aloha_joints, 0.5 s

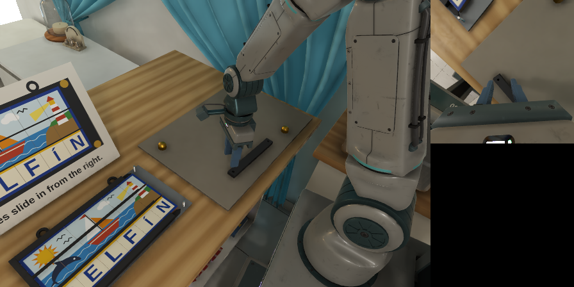R joints 4 17 -19 136 14 32 -80, 366 -115 66, -4 5 -100, 71 -70 -6, 38. Torso joints 473. Camera 189 395 626, 29 -66 -70, -87 -48 9
[0.075, 0.291, -0.337, 2.370, 0.237, 0.565, -1.402, 0.34, 0.473]

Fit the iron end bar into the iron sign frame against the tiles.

[0.442, 0.314, -0.258, 2.363, 0.167, 0.475, -2.177, 0.34, 0.473]
